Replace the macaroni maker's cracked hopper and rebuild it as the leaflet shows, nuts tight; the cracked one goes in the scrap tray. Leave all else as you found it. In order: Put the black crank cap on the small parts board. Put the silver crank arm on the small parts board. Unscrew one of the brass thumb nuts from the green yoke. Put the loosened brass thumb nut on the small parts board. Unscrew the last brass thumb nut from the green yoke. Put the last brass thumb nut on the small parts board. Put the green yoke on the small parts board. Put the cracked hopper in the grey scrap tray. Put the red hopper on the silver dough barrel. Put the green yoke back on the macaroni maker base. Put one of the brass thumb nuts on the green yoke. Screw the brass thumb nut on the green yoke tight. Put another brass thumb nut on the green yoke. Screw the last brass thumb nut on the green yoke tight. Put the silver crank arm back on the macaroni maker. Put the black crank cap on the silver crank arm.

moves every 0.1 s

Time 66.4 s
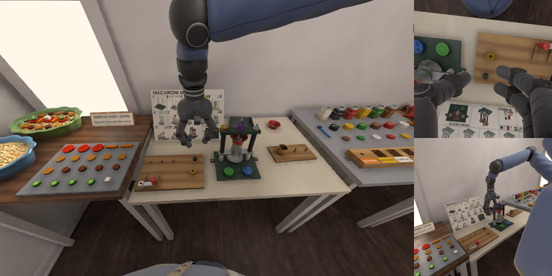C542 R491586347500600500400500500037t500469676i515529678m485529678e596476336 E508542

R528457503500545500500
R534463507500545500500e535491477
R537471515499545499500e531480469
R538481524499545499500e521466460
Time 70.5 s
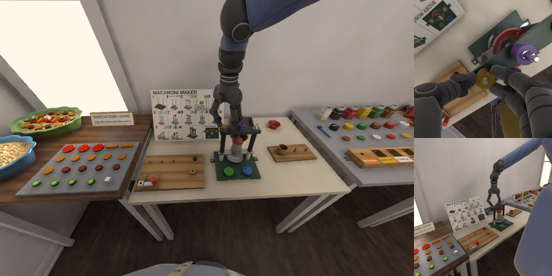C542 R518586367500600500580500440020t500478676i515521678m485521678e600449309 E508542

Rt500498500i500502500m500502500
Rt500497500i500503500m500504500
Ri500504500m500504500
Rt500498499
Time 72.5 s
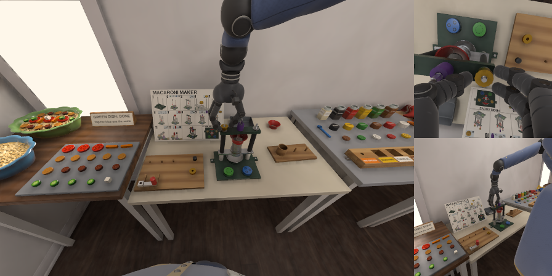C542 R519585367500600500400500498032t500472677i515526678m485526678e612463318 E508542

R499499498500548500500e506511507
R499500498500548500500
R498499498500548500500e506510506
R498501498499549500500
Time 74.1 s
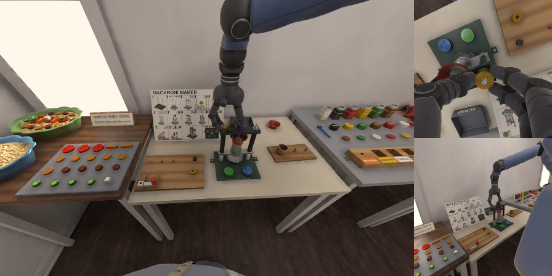C542 R519587367500600500404500529019t500478676i515520677m485520677e613467321 E508542

R499498500500452500500i500493498m500492498
R499498500501452500500e495491494
R499498501501451500500
R498498500501451500500e494491495
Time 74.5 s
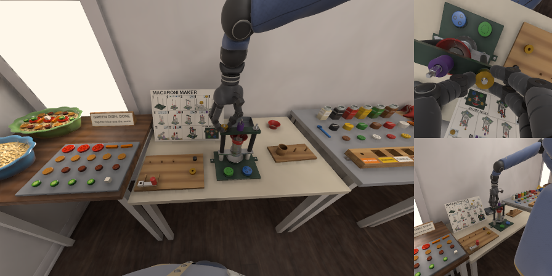C542 R519586367500600500409500459019t500478676i515520677m485520678e611463318 E508542

R498498500501452499500
R498498500501452499500
R498498500500451500500e493492494
R498498500500451500500
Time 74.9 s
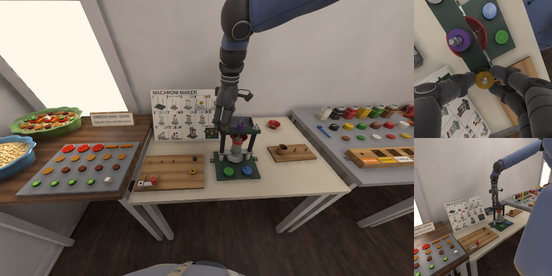C542 R519586368500600499458499409019t500478676i515520677m485520678e608458315 E508542

R497498499501452500500e492490494
R497498499501451500500
R497498499501450499500e491490494
R497498499501450499500
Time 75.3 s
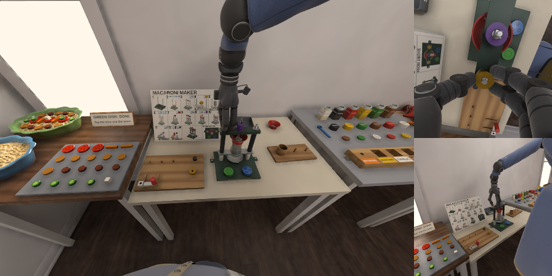C542 R518586368500600500530500404019t500478676i515520677m485520678e604454313 E508542

R497498499500450500500e491490493
R498498499500449500500
R498497498501462500500t500505499i500496499m500496499
R499497499501483500500t500499500i500500499m500499500
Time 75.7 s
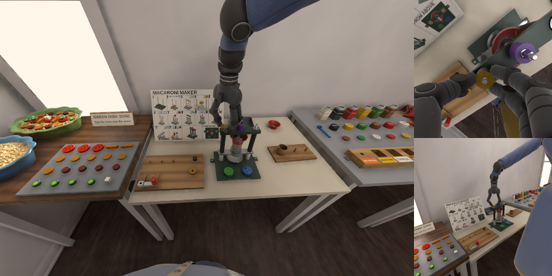C542 R518586367500600500579500439020t500478676i515521678m485520678e600450310 E508542

R499496499500509500500t500498500i500502500m500502500
R499495500500533500500t500497500i500503500m500503500e507506503
R500495500500547500500t500496499i500504500m500504499e509509505
R500497499500551500500e510511508
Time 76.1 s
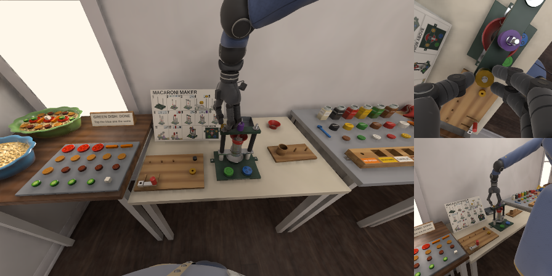C542 R518585368500600500541500409027t500474676i515524678m485524678e602451310 E508542

R499499499500550500500t500498500
R499500499500549500500m500502500e510512509
R500499499500549500500t500499500i500501500
R500498499500549500500t500499500e509511507
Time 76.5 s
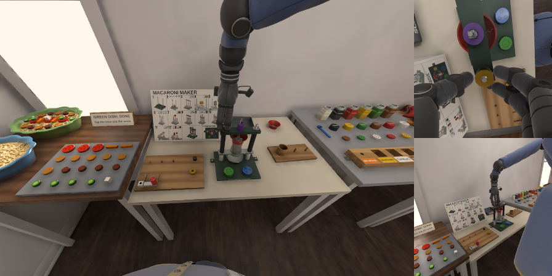C542 R519585368500600500469500405031t500473676i515526678m485526678e607456314 E508542

R500499499500549501500
R500500499499549500500e508512508
R500499498499548500500i500501500
R499499498500548500500e506510506
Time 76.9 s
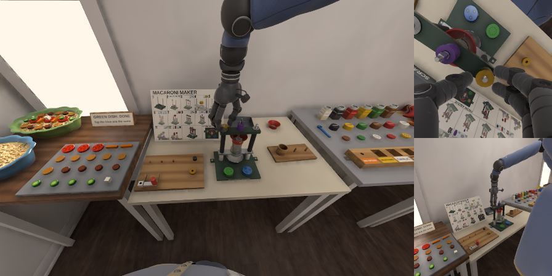C542 R519585367500600500414500449032t500472676i515526678m485526678e610460316 E508542

R498499498500548500500
R499499498500549500500e506511507
R499499498500549500500
R499499498500548500500e507511507
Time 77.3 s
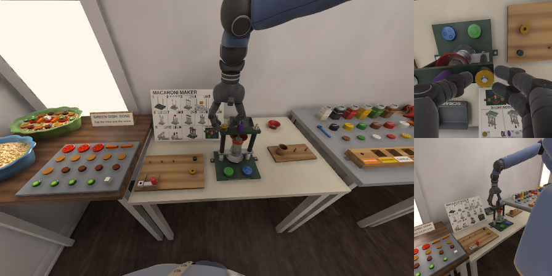C542 R519585367500600500402500519032t500472676i515527678m485526678e613465319 E508542

R498499498500548501500e506510506
R498500498500548501500
R498501498499548500500e505512507
R498502499499549500500t500504500i500496500m500496500
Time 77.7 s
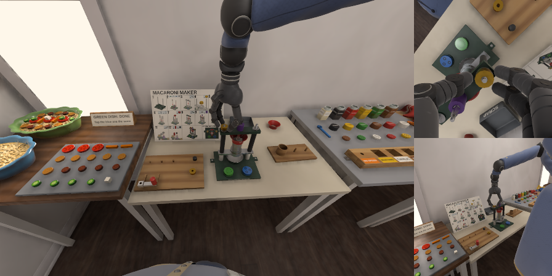C542 R519585367500600500438500579032t500472676i515527678m485526678e615469321 E508542

R498502499500549500500e504511507
R498501499500542500500i500496500m500496500
R498499498500524500500t500504500i500496500m500496500
R499499499500502500500i500496500m500496500
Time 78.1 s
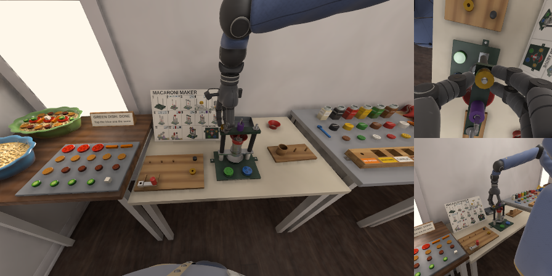C542 R518586366500600500482500598023t500477676i515522678m485522678e616472324 E508542

R499499499500477500500t500504500i500496500m500501500e500497497
R499499500500460500500t500502499i500499499m500498499
R500499500501452500500t500507497i500496498m500495498e498492495
R500499500501451500500t500510496i500493497m500491497
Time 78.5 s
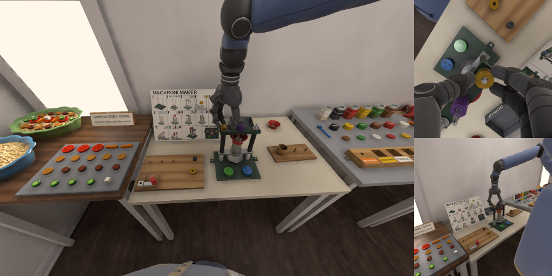C542 R519586367500600500431500572021t500477676i515521677m485521677e615470322 E508542

R499499500500451499500e496491495
R499499500500452499500t500510497i500493498
R498498500500452500500e496491494
R499498500500451500500
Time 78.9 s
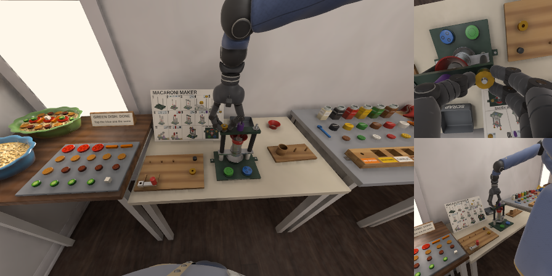C542 R519586367500600499400500509020t500478676i515520677m485520677e613466320 E508542

R499498500501451500500
R499499500501452500500e495491494
R498499500501452500500
R498498500501451499500
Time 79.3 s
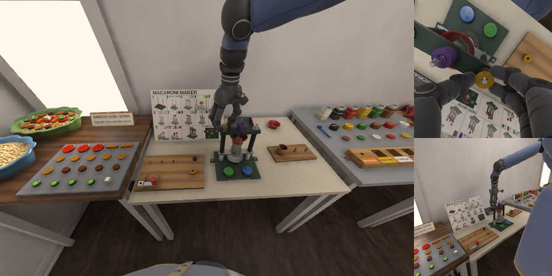C542 R519586367500600500419500441020t500478676i515520677m485520677e610461317 E508542

R498498500500451499500e493491495
R498499500500451499500
R498499499500452500500e493490494
R498498499501452500500
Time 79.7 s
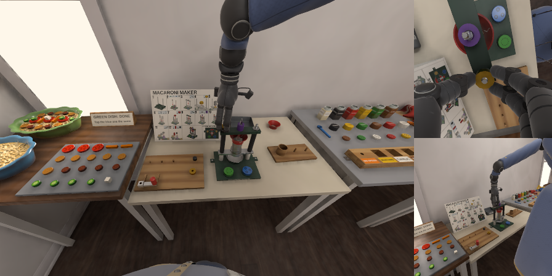C542 R519586368500600500478500402020t500478676i515520677m485520677e607457315 E508542

R498499499501451500500
R498499499500450500500e492491494
R498498499500449500500
R498498499501449500500
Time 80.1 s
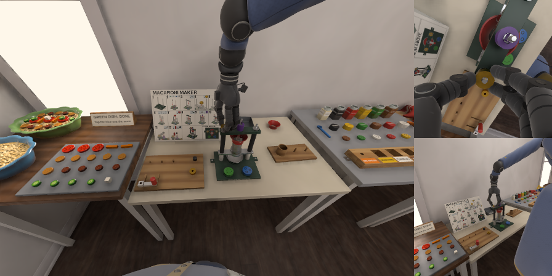C542 R518586368500600500550500414020t500478676i515520677m485520677e603452312 E508542

R498499498501451500500t500509497i500494499m500494499e491490493
R498498498501467500500t500504499i500498500m500497500
R498497499500486500500t500499500i500501500m500501500
R499497499500497500500t500498500i500502500m500502500
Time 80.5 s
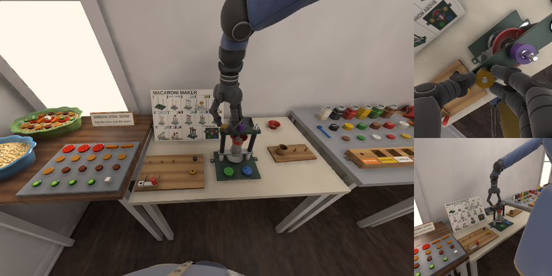C542 R518586367500600500580500440022t500477676i515522678m485522678e600449309 E508542

Rt500497499i500503499m500503499
Rt500497500i500503500m500503500
hold
R499499499500501500500t500498500
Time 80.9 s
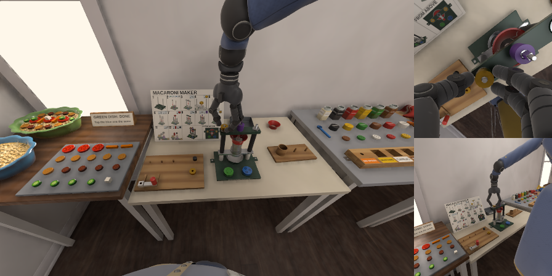C542 R518586367500600500580500440028t500474676i515524678m485525678e600449309 E508542

R499498500500517500500t500498500i500502500m500502500
R499496500500537500500
R500497500500548500500e509511507
R500498499500550500500
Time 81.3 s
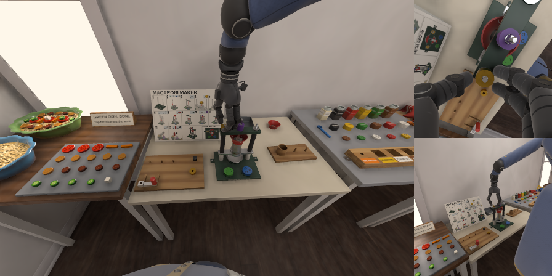C542 R518585368500600500537500407031t500473676i515526678m485526678e603452311 E508542

R500498499499550500500e509512508
R499499499499550500500t500499500
R500500499500549500500e508512509
R500499499500549500500
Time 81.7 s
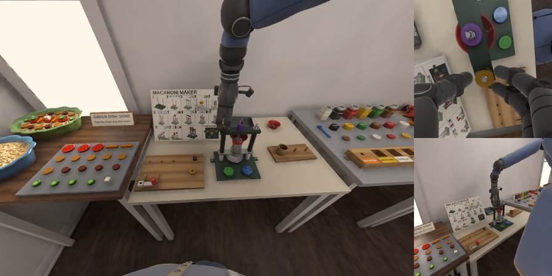C542 R519585368500600500465500406032t500472676i515526678m485526678e607456314 E508542

R500498499500548500500e508511507
R500499499500548500500
R499499498500548500500e506510507
R499499498499549500500
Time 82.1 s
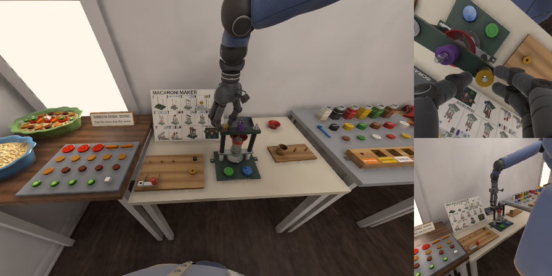C542 R519585367500600500412500452032t500472676i515526678m485526678e610461316 E508542

R499499498499549500500e506511507
R499500498500548500500
R499499498500548500500e507510506
R499499498500549500500
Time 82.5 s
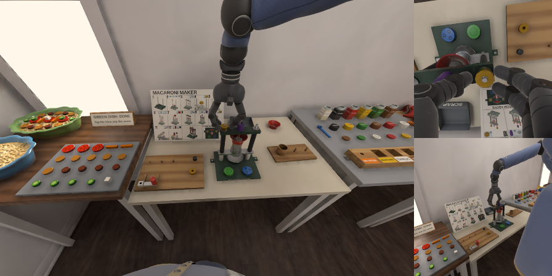C542 R519585367500600500402500522032t500472676i515526678m485526678e613465319 E508542

R498499499500549500500e506511506
R498501498500548500500
R498501498500548500500t500502500i500499500m500498500e505511507
R498501498500548500500t500504500i500496500m500496500
